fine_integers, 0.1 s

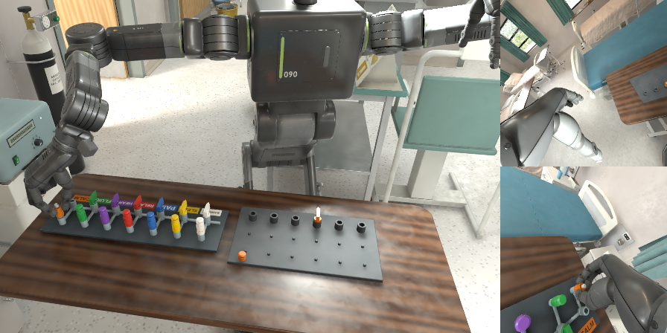R 382 -587 926, 0 0 -100, 40 -92 0, 7, tips 15 35 124, 24 56 125, 6 57 125, -10 42 56, -22 41 51. L 351 268 1226, 0 0 -100, -100 0 0, 96, tips 15 12 123, 21 -106 124, 4 -106 125, -13 -107 122, -28 -104 102. Base. Camera 1052 -239 1476, -82 8 -57, 9 100 0
38152,-58703,92573,-30719,-6445,-76,697,1471,3463,12404,2353,5637,12521,572,5684,12498,-988,4209,5596,-2212,4142,5085,35147,26760,122640,-22222,22193,9,9600,1505,1198,12309,2108,-10567,12423,400,-10621,12529,-1253,-10688,12155,-2815,-10438,10221,0,0,0

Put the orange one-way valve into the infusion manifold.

38202,-58679,92421,-31309,2284,-38,0,1627,5040,11876,2184,4836,12228,537,4975,12108,-999,4190,5623,-2182,4142,5074,35199,26769,122627,-22227,22202,17,9600,1505,1197,12309,2108,-10566,12423,400,-10621,12529,-1253,-10688,12155,-2815,-10438,10221,4,3,-1
